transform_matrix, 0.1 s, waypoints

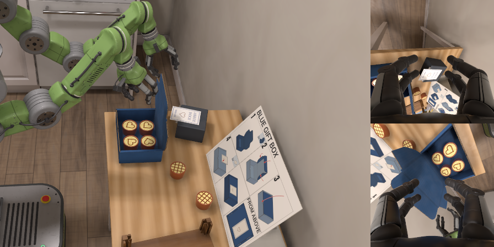R 538 -60 259, 39 4 -92, -76 58 -30, 51, tips 19 -33 146, 18 33 146, -18 34 146, -18 -34 146. L 660 179 180, 44 -17 -88, 90 14 42, 58, tips 19 37 146, 18 -37 146, -18 -37 146, -18 37 146. Base. Camera 360 -1131 1264, 22 67 -71, 98 -16 14
right matrix: -0.524 -0.757 0.392 0.538 -0.812 0.583 0.040 -0.060 -0.258 -0.297 -0.919 0.259; gripper: 0.051; thumb: 0.019 -0.033 0.146; index: 0.018 0.033 0.146; middle: -0.018 0.034 0.146; ring: -0.018 -0.034 0.146
left matrix: -0.049 0.897 0.439 0.660 0.975 0.138 -0.173 0.179 -0.216 0.420 -0.881 0.180; gripper: 0.058; thumb: 0.019 0.037 0.146; index: 0.018 -0.037 0.146; middle: -0.018 -0.037 0.146; ring: -0.018 0.037 0.146
base: 0.000 0.000 0.000

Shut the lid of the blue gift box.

right matrix: -0.077 -0.908 0.411 0.600 -0.996 0.088 0.008 -0.050 -0.043 -0.409 -0.912 0.304; thumb: 0.019 -0.034 0.146; middle: -0.018 0.033 0.146
left matrix: -0.063 0.897 0.438 0.660 0.974 0.151 -0.170 0.178 -0.219 0.415 -0.883 0.180
